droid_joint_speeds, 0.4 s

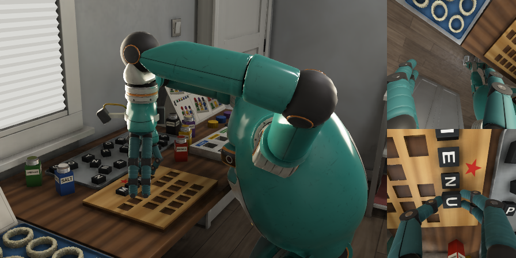R joints 113 54 -75 118 97 -87 119, 413 -65 53, 0 1 -100, 86 -50 0, 31, tips 0 -24 145, 12 24 147, -12 24 146. L joints 46 128 -2 105 -50 97 -67, 372 403 258, 0 0 -100, 0 -100 0, 126, tips 0 75 145, 12 -74 147, -12 -74 147. Torso joints 394. Base. Camera 293 1153 606, -2 -95 -32, -100 2 2

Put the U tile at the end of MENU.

[-0.07, 0.03, -0.03, 0.07, -0.08, 0.04, 0.06, 0.87, 0.000, 0.000, 0.000, 0.000, 0.000, 0.000, 0.000, 0.000, 0.000, 0.00, 0.00, 0.00, 0.00, 0.00, 0.00, 0.00, 0.00, 0.000, 0.000, 0.000, 0.000, 0.000, 0.000, 0.000, 0.000, 0.000, 0.000, 0.000, 0.000, 0.000]
